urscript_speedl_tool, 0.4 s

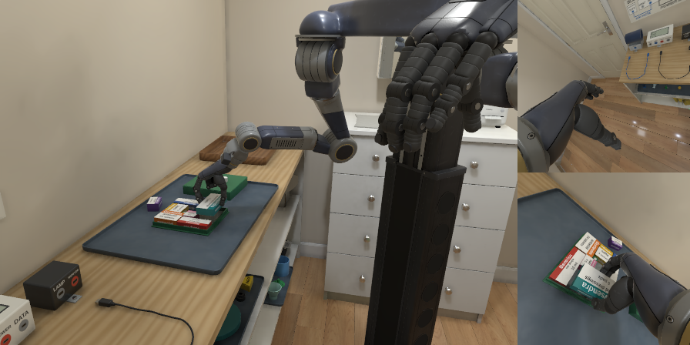R -144 474 1078, -1 100 0, -96 -1 29, 51, tips 15 13 124, 24 78 126, 6 79 125, -10 42 56, -22 42 51. L 169 81 363, 0 100 0, 88 0 47, 96, tips 15 12 123, 21 -106 124, 4 -106 125, -13 -107 122, -28 -104 102. Base. Camera 542, 0 33 94, 100 0 0

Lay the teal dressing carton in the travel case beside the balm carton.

speedl(in_tool([0.002, 0.000, 0.006, 0.00, 0.00, 0.03]), a=5) # right
rq_move(158) # right
set_thumb([0.000, 0.000, 0.000]) # right
set_index([0.000, 0.000, 0.000]) # right
set_middle([0.000, 0.000, 0.000]) # right
set_ring([0.000, 0.000, 0.000]) # right
set_little([0.000, 0.000, 0.000]) # right
speedl(in_tool([0.000, -0.002, 0.001, 0.00, 0.00, 0.00]), a=5) # left
rq_move(0) # left
set_thumb([0.000, 0.000, 0.000]) # left
set_index([0.000, 0.000, 0.000]) # left
set_middle([0.000, 0.000, 0.000]) # left
set_ring([0.000, 0.000, 0.000]) # left
set_little([0.000, 0.000, 0.000]) # left
set_base([0.000, 0.000, 0.000])
